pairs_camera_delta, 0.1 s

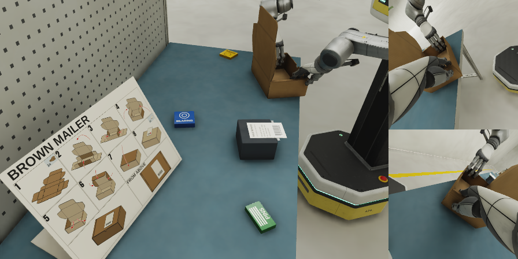R 378 -335 1441, -1 77 64, 19 63 -76, 4, tips 24 80 122, 29 101 132, 6 100 141, -17 99 135. L 445 -148 1172, 1 79 61, 22 60 -77, 24, tips 27 -89 115, 32 -126 126, 6 -133 134, -21 -129 127. Base. Camera 1540, 0 -77 -63

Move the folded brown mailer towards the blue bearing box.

R: position x=-1 y=+5 z=+8 rotation rx=+1.2 ry=+0.4 rz=+0.1 grip=-4 thumb thumb_x=+2 thumb_y=+11 thumb_z=-9 index index_x=-1 index_y=-9 index_z=+1 middle middle_x=+0 middle_y=-6 middle_z=+0 ring ring_x=+1 ring_y=-5 ring_z=+1 | L: position x=-1 y=+9 z=+12 rotation rx=+0.3 ry=+0.0 rz=+0.3 grip=-8 thumb thumb_x=+1 thumb_y=-3 thumb_z=-3 index index_x=-1 index_y=+5 index_z=+2 middle middle_x=+0 middle_y=+6 middle_z=+3 ring ring_x=+1 ring_y=+6 ring_z=+3 | base forward=+0 left=+0 turn_left=+0.0
